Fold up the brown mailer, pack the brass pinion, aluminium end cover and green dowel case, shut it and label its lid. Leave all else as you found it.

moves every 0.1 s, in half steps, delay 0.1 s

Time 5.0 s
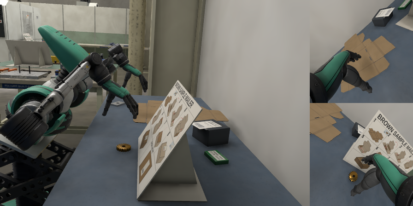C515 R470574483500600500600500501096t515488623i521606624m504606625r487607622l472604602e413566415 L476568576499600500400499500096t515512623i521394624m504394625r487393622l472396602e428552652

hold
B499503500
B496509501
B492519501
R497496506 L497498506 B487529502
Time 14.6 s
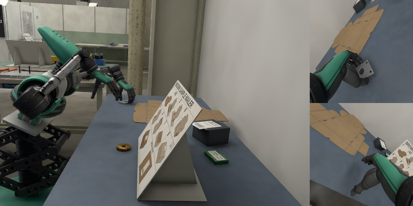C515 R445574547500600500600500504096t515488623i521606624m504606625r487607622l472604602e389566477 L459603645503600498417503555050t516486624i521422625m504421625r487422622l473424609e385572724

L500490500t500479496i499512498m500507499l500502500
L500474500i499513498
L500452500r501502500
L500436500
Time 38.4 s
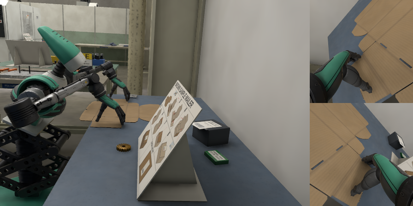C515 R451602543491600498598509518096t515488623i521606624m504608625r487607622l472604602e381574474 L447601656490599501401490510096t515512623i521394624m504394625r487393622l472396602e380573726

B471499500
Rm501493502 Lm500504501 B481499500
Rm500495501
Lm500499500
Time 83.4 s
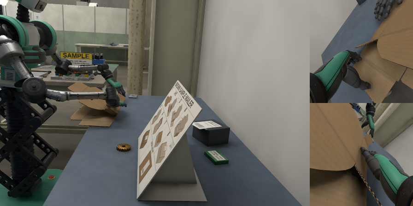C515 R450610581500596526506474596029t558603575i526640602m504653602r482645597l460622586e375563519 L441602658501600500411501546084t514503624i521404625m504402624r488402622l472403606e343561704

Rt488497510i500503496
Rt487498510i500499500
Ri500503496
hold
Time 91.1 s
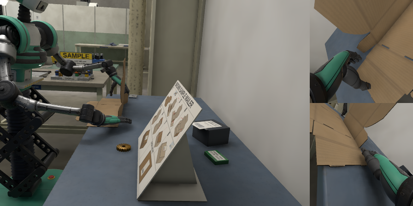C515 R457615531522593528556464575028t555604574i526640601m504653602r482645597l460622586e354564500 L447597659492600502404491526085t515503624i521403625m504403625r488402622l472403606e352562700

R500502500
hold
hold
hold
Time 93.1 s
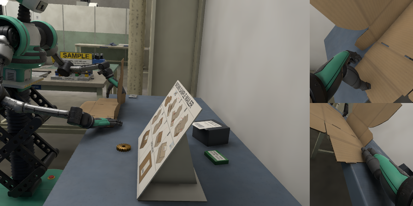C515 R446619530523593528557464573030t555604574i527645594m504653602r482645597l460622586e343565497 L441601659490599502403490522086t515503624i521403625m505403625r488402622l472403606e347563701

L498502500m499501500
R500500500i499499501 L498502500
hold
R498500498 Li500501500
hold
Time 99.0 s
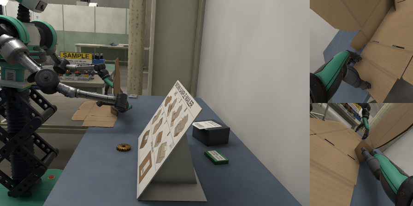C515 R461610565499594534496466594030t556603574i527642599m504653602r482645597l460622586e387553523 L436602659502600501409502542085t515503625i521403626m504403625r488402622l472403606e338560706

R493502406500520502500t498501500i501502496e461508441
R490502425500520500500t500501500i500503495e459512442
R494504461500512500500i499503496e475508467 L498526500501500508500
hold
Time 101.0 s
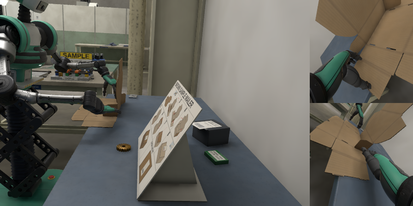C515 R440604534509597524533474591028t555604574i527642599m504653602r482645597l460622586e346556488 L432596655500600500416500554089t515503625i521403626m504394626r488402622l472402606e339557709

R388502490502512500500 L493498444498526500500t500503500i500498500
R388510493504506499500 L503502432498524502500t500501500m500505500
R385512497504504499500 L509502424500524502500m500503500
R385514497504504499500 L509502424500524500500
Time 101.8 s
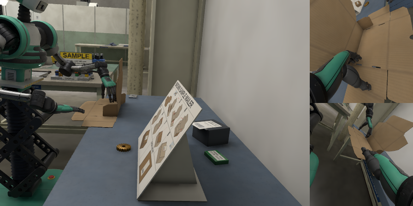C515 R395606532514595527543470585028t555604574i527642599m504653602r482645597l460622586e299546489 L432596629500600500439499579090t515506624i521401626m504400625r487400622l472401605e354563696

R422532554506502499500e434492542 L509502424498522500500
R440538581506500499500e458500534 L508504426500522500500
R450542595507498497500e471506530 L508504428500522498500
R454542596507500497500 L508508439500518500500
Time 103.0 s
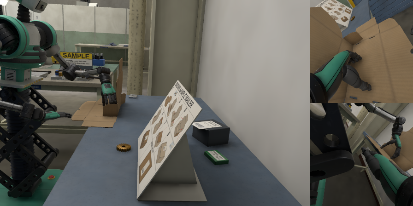C515 R373627572518593533543463582028t555604574i527642599m504653602r482645597l460622586e288556506 L435602607501600499458502591090t515507624i521401626m504402624r487400622l472401605e363566683

Lt500498501i500499499m500498502
Lm500497502
R502500498 Lt500497501
R500498498
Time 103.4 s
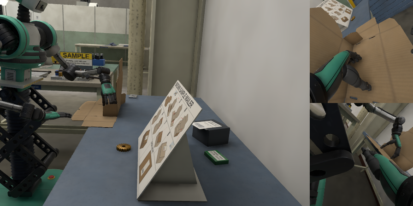C515 R373627572517593533542462582028t555604574i527642599m504653602r482645597l460622586e288555506 L435602607502600498458502591090t515507624i521401625m504402624r487400622l472401605e363567684

Lm500496502
hold
R504500499 Lt500497500
Lm500495502
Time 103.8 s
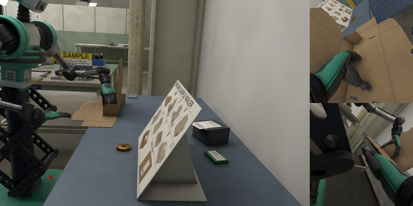C515 R372626571517593533542463582028t555604574i527642599m504653602r482645597l460622586e288555505 L435602607502600498458503591090t515507624i521400625m504402625r487400622l472401605e363567684

hold
R520506503 Lt500496501i500501501
R545514510 Lm499495502
R562518514 L499526504
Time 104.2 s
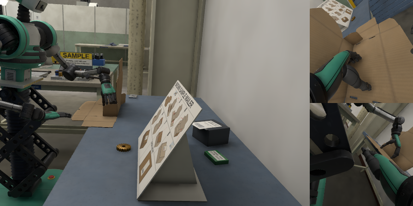C515 R373627572517593533542463582028t555604574i527642599m504653602r482645597l460622586e289556505 L435602607502600498458503591090t515506624i521400625m504401625r487400622l472401605e363567684

R569518513
R567518513 Lm499495502
R565518513
R539498509498500500500 Lm499494501
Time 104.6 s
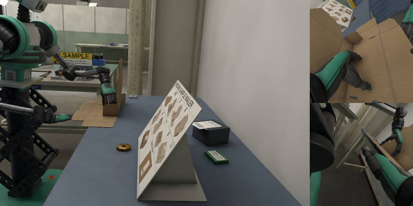C515 R387631575517593533542462582028t555604574i527642599m504653602r482645597l460622586e302567508 L435601608502600498458503591090t515506624i521401626m504401626r487400622l472401605e363567684

R499468504498500502500
R470444499495500503500e464472486
R462438496495500503500
R472436495493500503500
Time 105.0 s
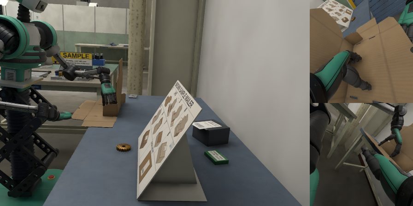C515 R387626576516593532543464583028t555604574i527642599m504653602r482645597l460622586e300565507 L435601608502600498458503591089t515506624i521401626m504401626r487400622l472401605e363567684

R487432494491498505500l500501499 Lm499494500
R513430492487490506500
R538430488481484507500e561518476 Lm499494500
R561438486478478509500e600534474
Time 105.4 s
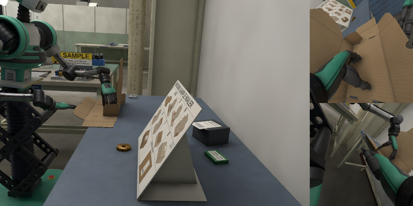C515 R383613574512596526542471586028t555604574i527642599m504653602r482645597l461621587e297561503 L435602608502600498458503591089t515505625i521401626m504401625r487400622l472401605e363567684

R573450486478474509500l499502497e626534476
R582468485481468507500e639528481 Lm500494501
R585482486483468505500l496503496e637520492
R566492491487476504500l496503496
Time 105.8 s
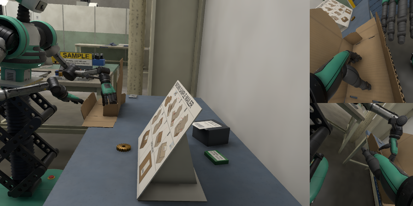C515 R397603571504599512524487596028t555604574i527642599m504653602r482645597l463621587e326567498 L435602608502600498458502591089t515505625i521401626m504401625r487400622l472401605e363567684

R537496496l495503496
R514500498l495503496 Lt500498500
R507502497l494502497
R486502473504510501500l494502497
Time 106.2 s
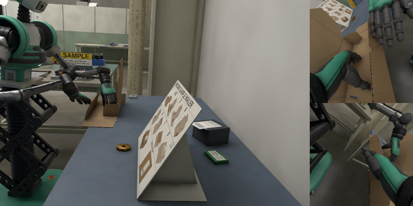C515 R402602570502600508516492598028t555604574i527642599m504653602r482645597l462624584e332568499 L435602608502600498458502591089t515505624i521401626m504400625r487400622l472401605e363567684

R455500440510520500500l494501498
R431500415512528498500e354444474
R426502411514530498500e340442498
R446514410511530498500 Lt499498501
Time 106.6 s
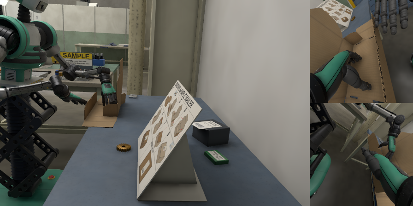C515 R395602561504599513526486596028t555604574i527642599m504653602r482645597l458625582e316562494 L435602608502600498458503591090t516505624i521401626m504401625r487400622l472401605e363567684

R474528413506526499500
R494540414504522501500l502498503
R500542415504520501500l503498503 Lt500499500
R500532437502514500500l503498503
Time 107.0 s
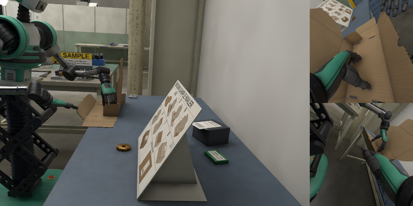C515 R387607542509598518544479588028t555604574i527642599m504653602r482645597l457624583e294554499 L435602608502600498458503591089t515505625i521401626m504401625r487400622l472401605e363567684

R501516468500508500500l502499501 Lt499499500
hold
hold
Lt499499500m500494500
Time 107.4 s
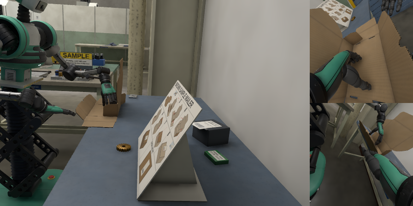C515 R387610536511598518548479585028t555604574i527642599m504653602r482645597l460623585e292554500 L435602608502600498458503591089t515505625i521401626m504401625r487400622l472401605e363567684

hold
hold
R504502501
Lt499499500
hold
R504500501 Lm500494501
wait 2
R524498504500506500500
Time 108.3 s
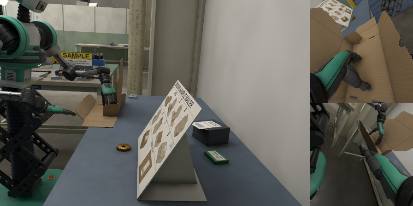C515 R387610536510598518548479585028t555604574i527642599m504653602r482645597l460623585e293554500 L435602608502600498458502591090t515506624i521401626m504401625r487400622l472401605e363567684

R543494507500512500500
R557484510
R557476512r500500501 Lm500494502
R556472517
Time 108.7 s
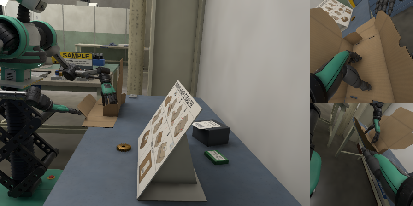C515 R396607538511598518552479583028t555604574i527642599m504653602r483644598l460623585e300557497 L435602608502600498458502591090t515506624i521401626m504401625r487400622l472401605e363567684

R553472525500502500500
R547474534r499500499 Lt499499501
R541478543r500501499
R534484552m499502498r500500499
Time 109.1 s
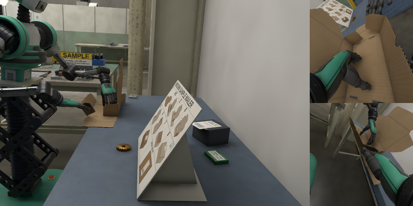C515 R404602543511598517553479582027t555604574i527642599m505652604r482644598l460623585e307560495 L435601608502600498458503591089t515505625i521401626m504401626r487400622l472401605e363567684

R525488555m500503497 Lm500495500
R514494539i500502497m500501499 Lt500490502i500505501m500501500
Ri501503496 Lt500479502i500510502m500505500
Rm500499501 Lt501471502i500514502m500507501
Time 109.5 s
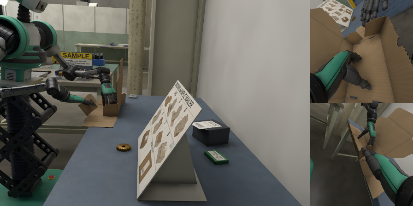C515 R408600552511598518553479582028t555604574i526641600m504654601r482644597l460623585e314562495 L435602607502600498458503591088t515505625i521403626m504401625r487400622l472401605e363567684

Ri501503495 Lt501473502i500511502m500507501
Ri501503494 Lt501477501i500509501
R504502501 Lt501482500i500507500m500505500
R495506491500502500500i501502495 L498508502505494505500t501489501i500502500m500501500r500497499l500497498
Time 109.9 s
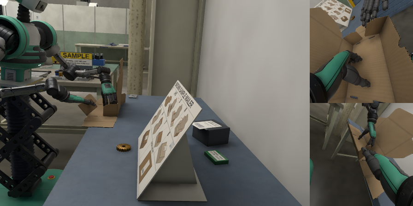C515 R408600552512598518553479582029t555604574i526643597m504653602r482645597l460623585e314563495 L435601607501600500458501591078t514498626i521406627m504403625r487400622l472401605e364566683

R482512475502506498500i501502496 L497472495513482508500t500508498i500486494m500486495r500485494l500491494
R470516463502510498500i502504494 L493450493516470511500t501534488i500474488m500474489r500479490l498478483
R463518457505510497500i501500500 L487446494515464509500t499543481i500471485m500471486r500477488l498478482
R461518457505510497500i501499502 L476464496514464511500t499531483i500479488r500486491
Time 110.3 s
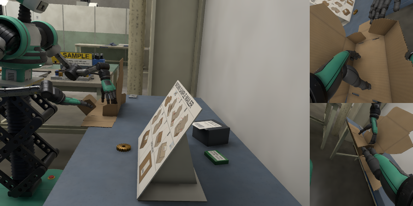C515 R403603545514597519557476578030t555604574i528646591m504653602r482645597l460623585e304560497 L434594607494599508444490582096t515522618i521384616m504380616r487380613l470381591e367565681

R461518457503510496500i500498505 L476472498512464510500t499513490i500488491m500491493r500490493
R463518457502512498500i499500502 L474476500511464510500t501504496
R465520456502512498500i499498503 L467484501509464508500
R468524460505514497500i499499502 L457492503507464507500r500499499l499498498
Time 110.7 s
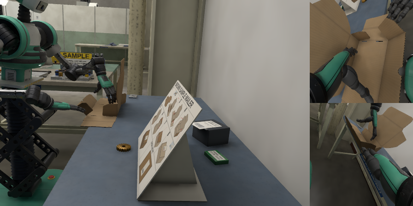C515 R396606537518596520563473573030t555604574i527645595m504653602r482645597l460623585e293556502 L428590607485598513426480564096t515535608i521372608m504371609r487370606l470377586e368566679

R475532467505516495500 L453498504505462507500
R480540474505518495500 L451500504503462505500
R484544475505518495500i500500499 L453502504503462505500
R486542475505518495500i500501498 L451504500503462505500
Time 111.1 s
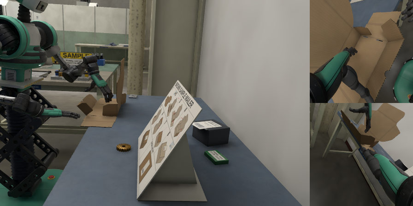C515 R392613531524595521570468564029t555604574i527644597m504653602r482645597l460623585e286556509 L418589608478597510413476542096t516535607i521372608m504371609r487370605l469376584e363569678

R486542475505520495500i500500499 L450508496502462502500
R489540480505520495500i500499501 L445512489500462500500
R496536487503518494500 L443514487500462498500
R508528499503516496500 L455524488499468492500
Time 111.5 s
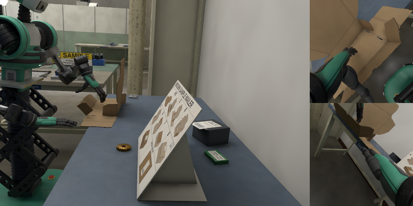C515 R390620526529593521576464554029t555604574i527644596m504653602r482645597l460623585e283557515 L409591606476597505405475520096t516535607i521372608m504371609r487370605l469376584e358572677

R518522513500516498500 L477540492499480480500
R527514519500514500500 L492554497499490469500
R532506517500510500500 L500558498498496465500
R536500514500506500500 L504558499497498471500
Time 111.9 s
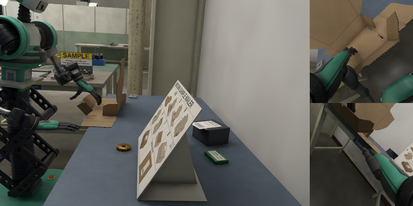C515 R395624529533593519581462545029t555604574i527643597m504653602r482645597l460623585e285561520 L405601604493600501400493507096t516536607i521372608m504371609r487370605l469376584e348575680

R534498514500504500500 L506558499
R529498511 L504546501
R515500507500502500500 L502526500m500500501
R506500503
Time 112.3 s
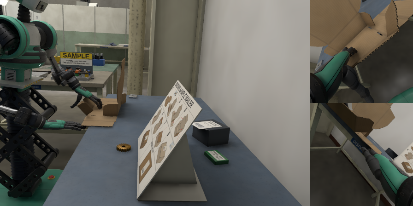C515 R400624531533593518582462544029t555604574i527643597m504653602r482645597l460623585e288564520 L406608604503600500400503506096t516536607i521371607m504368606r487370605l469376584e344575682

Li500501502m501503505
Li501501502m501504505
R505496497500498500500
R516476488500486500500 Lm501506506
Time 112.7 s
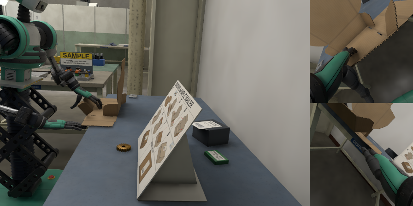C515 R400624531533593518582462544029t555604574i527643597m504653602r482645597l460623585e288564520 L407608604505600499400505506096t515536607i521370608m504367607r487370605l469376584e343576683

R530452477500472500500r500499501 Li500502502
R545440473500464500500r500501500 Li500502501m501507506
R551442474500462500500 Lm500508506
R550444482500460500500 L500516502i500502501m501509506
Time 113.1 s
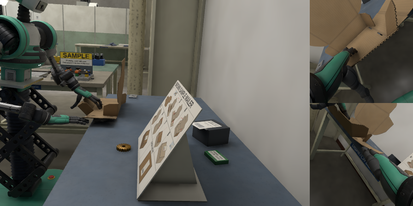C515 R406615528529593524572462558028t555604574i527643598m504653603r482645597l460623585e294564510 L407608604505600499400505506096t515536607i521371608m504367608r487370605l469376584e343575683

R546446489500460500500r500500499 Lt500497502i500504503m500509506r500503502l501502503
R543448497502462500500i500502498r500501498 L502512502502502512500i500503502m500505502
R540452503502462500500 L504510503502502514500t500489507i500507504m500507503r500505504l502504505
R539454509502462500500i500503497r500501498 L506508503502502514500t500480511i500513507m500510504
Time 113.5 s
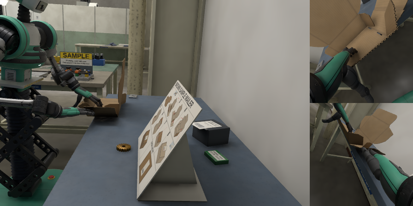C515 R414605526522592531553462575028t555604574i527642598m504653602r483644599l460623585e310563498 L407608604505600500400505507096t515533609i521371608m504368607r487373607l470378587e344575683

R538454512502462498500 L506506501502502514500t500477512i500515507m500510505r500503503
R537456520504462499500i500503497 L506506501502500514500t501475510i499517508m500511505r500502502l500501501
R536460528504462499500i500503497 L504506501502500514500t501481507m501509505r500502502l500501501
R537464535504462501500i500503496 L504506503t501485504i500514507m501508504
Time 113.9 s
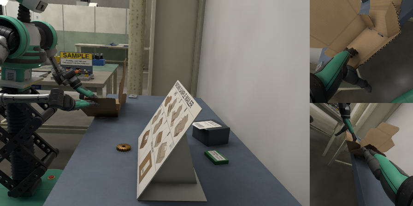C515 R421596530514592538531460586029t555604574i527644596m504653603r483642601l460623585e326562492 L409606604502600499400502507096t516507622i521378612m503375610r487376610l471381590e345575682

R538468541504462501500 L504506503502502514500t501485503i500515507m501508504
R538472551504462499500i500500499m500502498 L504506503t501487502i500517507m501509504r500501501l501501501
R534476554504464499500 L504508503502500512500t501485500i500518507m501510505r500505503l501504504
R522484538504476499500m500502497 Lt501488499i500518507m500510505r500506504l501505505
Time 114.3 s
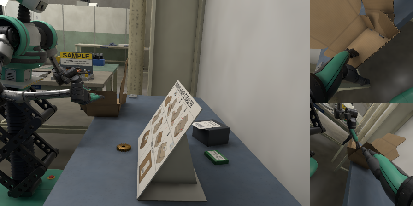C515 R429590540502590543504457590029t555604574i526644597m504653603r483642601l460623585e349561494 L411605604500600499400500507089t517488626i521385616m504382614r488379612l472382591e347575681

Ri501501498m500502497 Lt501490499i499518507m500509505r500506504l500505505
R502500502i501501498 Lt500494499i499518506m500509504r500504503l500504503
Ri500501498 Lt500495499i499519506m500509504r500504503l500504503
Li500519506m500510504r500504503l500503503
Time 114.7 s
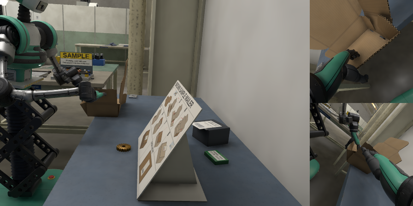C515 R430589542500590544500456590029t555604574i527642599m504654601r483642601l460623585e352561495 L411604604500600499400500507076t517478625i521388618m504385617r488385617l472388597e348575681

L491518503t499502500i500517506m500509505r500501501l500499500
Rm501500500 Lt499509500i500514505r500498498
R498500502m500500501 Lt498516500i500509504m500506504r500497498
Lt499523499i500504502m500503503
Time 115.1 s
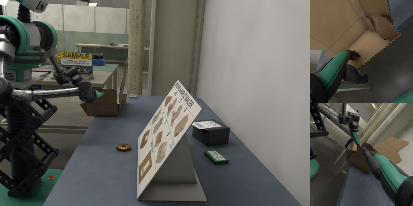C515 R430589542500590544500456590028t555604574i526641600m505654601r483642601l460623585e352561495 L411604604501600499400501507077t516481625i520391621m504387619r488386617l472388597e348575681

R500500502 L491522503t499523498i500501501m500502502
Rm500500499 Lt500524497i501502502m500507506r500507504l500506504
Lt500521494i501497499m500503503r500501501l500501501
Rm501500500 Lt500516494i501496498m500502503r500499499l500498499
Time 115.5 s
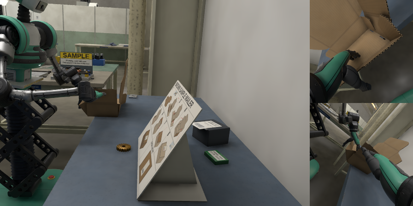C515 R429589543501590544500456590028t555604574i526641600m504653602r483642601l460623585e351561495 L411604604501600499400501507096t515510623i521389622m504384620r488387619l472391599e348575680

Rm501501498 Lt500508496i501495497
Li501496498m500504502
Rm500502497 L504500501500500500500i500499499
hold
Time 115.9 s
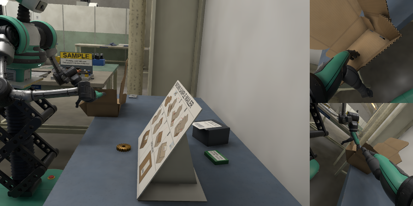C515 R429589542501590544500456590027t555604574i526641600m505651605r483642601l460623585e351561495 L410604604502600500400502507096t515521618i522384619m504384620r488385616l472388597e347575681

Rm500503495 Lm500504502
Rm500503495 Lm500499500
Rm500503494 L498502500
Rm500504492 L498506502501500506500m500498499
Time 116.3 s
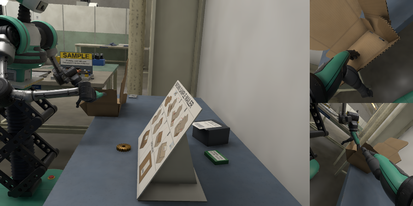C515 R430589542500590544500456590027t555604574i526641600m505652604r483642601l460623585e351561495 L411604604503600500400503507096t515521618i521385619m504386621r488384616l472388597e347575681

Rm500504492 L495516503502502514500
Rm500504493 L495520503501502516500m501499500
L502500500500500498500
Rm500501499
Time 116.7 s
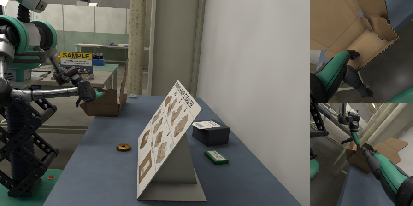C515 R429589542501590544500456590029t555604574i526641600m505656597r483642601l460623585e351561495 L410604604499600500400499507096t515521618i521385619m504383618r488384616l472388597e348575680

Lm500502502
Rm499500502 L500500500m500501500
Rm499499502
Rm499499502 L498502500499500504500
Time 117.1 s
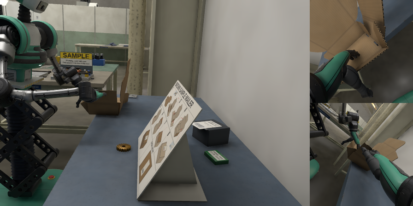C515 R430589543500590544500456590029t555604574i526641600m504656597r483642601l460623585e351561495 L411604604502600500400502507096t515521618i521385619m504384620r488384616l472388597e347575680

Rm500499502 L496510501500500510500
R500500500m500499502 L493520503501500516500m499501500
Rm500499502 L491522503
Rm500499502 Lm500504503
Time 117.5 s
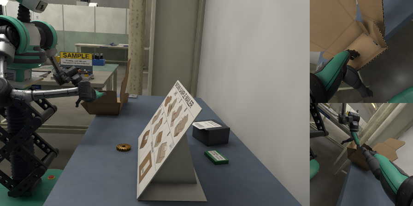C515 R429589542501590544500456590029t555604574i526641600m504655600r483642601l460623585e351561495 L410604604498600500400498507096t515521618i521385618m504381617r488384616l472388597e348575680

L497522504500500510500m500506504
R502500502m501499501 Li500502501m500508505
Rm501499501 Lm500508505
Lm500509505
